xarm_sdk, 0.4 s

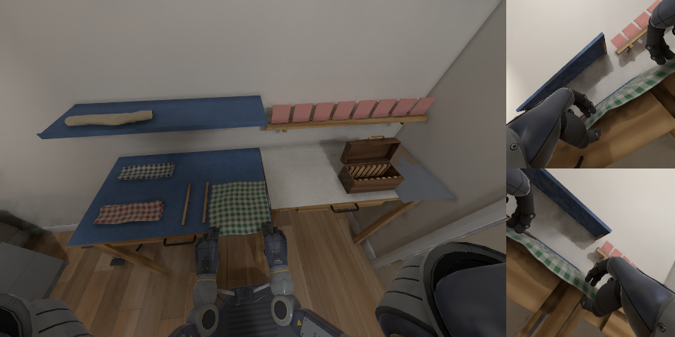R 349 -82 798, 81 1 -59, 59 3 81, 28, tips 15 25 124, 24 68 125, 6 68 125, -10 40 66, -21 39 60. L 349 109 798, 81 -1 -59, -59 4 -81, 28, tips 15 -25 124, 24 -68 125, 6 -68 125, -10 -40 66, -21 -39 59. Base. Head -6 49. Camera 108 -8 1443, 66 -7 -75, -10 -100 0
right.set_servo_cartesian([348.8, -82.2, 798.1, 126.1, 1.3, 91.4])
right.set_gripper_position(249)
right.move_thumb(15.4, 25.1, 124.3)
right.move_index(23.6, 68.5, 125.2)
right.move_middle(6.3, 67.8, 125.0)
right.move_ring(-9.9, 40.2, 66.2)
right.move_little(-21.3, 39.1, 59.9)
left.set_servo_cartesian([348.6, 108.5, 798.0, -126.1, 1.4, -91.7])
left.set_gripper_position(247)
left.move_thumb(15.3, -25.4, 124.0)
left.move_index(23.6, -68.4, 125.3)
left.move_middle(6.3, -68.1, 124.9)
left.move_ring(-10.2, -40.4, 65.6)
left.move_little(-21.4, -38.7, 59.3)
base.move(0.0, 0.0, 0.0)
head.move(-5.7, 48.7)

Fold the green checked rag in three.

right.set_servo_cartesian([350.4, -82.0, 797.2, 120.2, 1.6, 90.9])
right.move_thumb(15.5, 24.8, 124.3)
right.move_index(23.8, 67.8, 125.4)
right.move_middle(6.3, 68.0, 125.1)
right.move_ring(-9.9, 39.9, 66.7)
right.move_little(-21.0, 39.8, 59.3)
left.set_servo_cartesian([350.5, 108.6, 796.5, -120.2, 1.3, -91.6])
left.set_gripper_position(248)
left.move_thumb(15.4, -25.1, 124.1)
left.move_index(22.9, -68.2, 125.5)
left.move_ring(-10.3, -40.5, 64.9)
left.move_little(-21.1, -38.7, 59.3)
base.move(0.0, -0.1, 0.0)
head.move(-5.8, 48.7)
